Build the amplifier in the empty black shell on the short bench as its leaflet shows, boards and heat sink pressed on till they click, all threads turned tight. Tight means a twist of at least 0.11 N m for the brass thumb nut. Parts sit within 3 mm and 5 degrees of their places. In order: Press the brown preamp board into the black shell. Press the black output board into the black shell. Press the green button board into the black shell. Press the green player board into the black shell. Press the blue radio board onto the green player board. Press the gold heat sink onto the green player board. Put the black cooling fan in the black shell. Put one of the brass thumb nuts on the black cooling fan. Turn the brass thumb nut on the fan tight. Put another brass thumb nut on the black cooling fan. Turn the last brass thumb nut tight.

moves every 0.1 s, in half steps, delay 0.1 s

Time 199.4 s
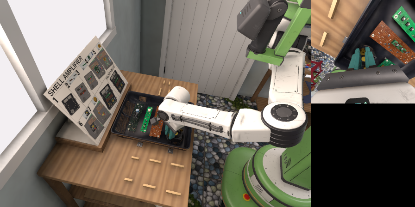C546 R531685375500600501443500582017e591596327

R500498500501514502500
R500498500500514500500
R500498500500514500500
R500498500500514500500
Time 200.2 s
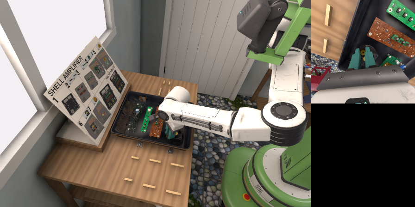C546 R531685375500600501460499592017e590595327

hold
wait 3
R500500500500498500510
R500500500500498500507
hold
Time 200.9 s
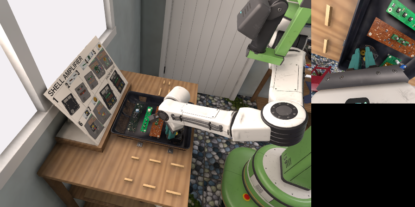C546 R531685375500600501458499591017e590595327

hold
hold
hold
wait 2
R500490500
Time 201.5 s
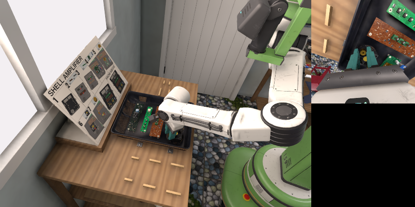C546 R530685375500600501457499590024e590595327

R500482500
R500470494
R500462485499500502536
R498456468493500506500
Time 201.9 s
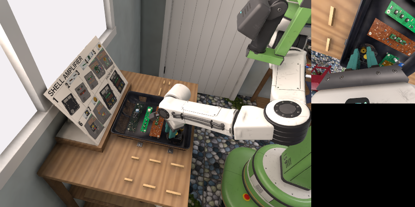C546 R530679374499600500457499590024e592591326

R495456450490500509500
R493462427487500514500e541460483
R491468409486500518500e550460485
R489474395484500519500
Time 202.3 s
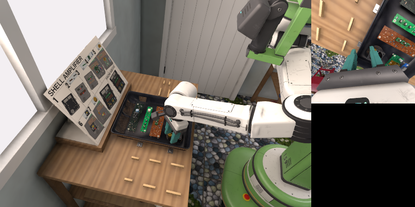C546 R529671359490599491457503590049e600583323

R488478391482500519500
R490480391480500520500
R491480397482500519500
R491482409484500517500
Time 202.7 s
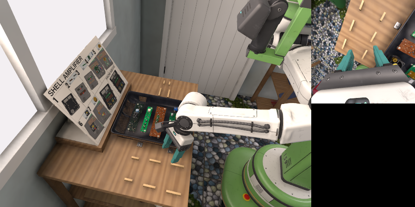C546 R526667337476595479456509590060e612580321

R493486427487500514500
R495490452490500511500
R498492469e510494499
R498496486497500503500e500494500
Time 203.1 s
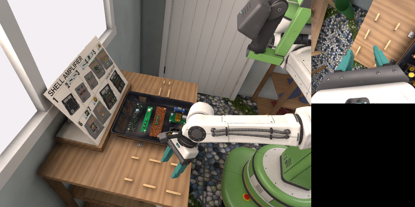C546 R525664325469591473456512589060e617579320

Re498498501
hold
hold
hold
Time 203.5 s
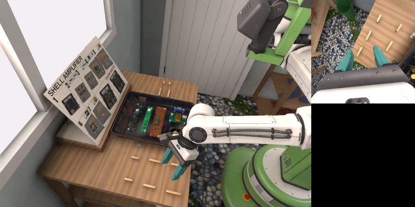C546 R525664324468591472455512589060e617578320

hold
hold
hold
hold
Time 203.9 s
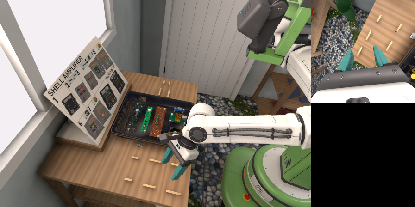C546 R525664324469591472455512589060e617578320

hold
hold
hold
hold
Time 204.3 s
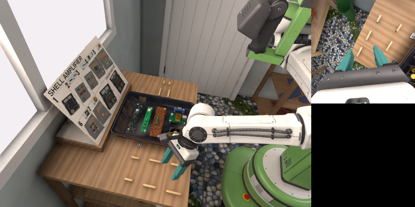C546 R525664325469591472455512589060e617578320

done
